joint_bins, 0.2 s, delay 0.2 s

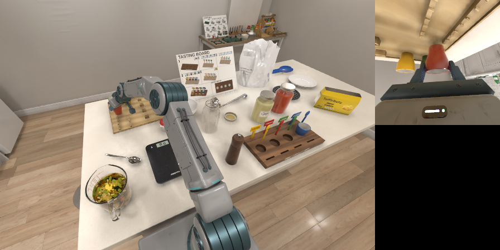R joints 2 56 23 64 -1 21 154, 842 192 81, 60 37 -71, -52 85 0, 58. Torso joints 537. Base. Head -24 44. Camera 0 117 643, 66 -29 -69, -41 -91 0

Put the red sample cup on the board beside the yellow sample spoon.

136 101 126 164 141 123 124 111 128 128 128 128 128 128
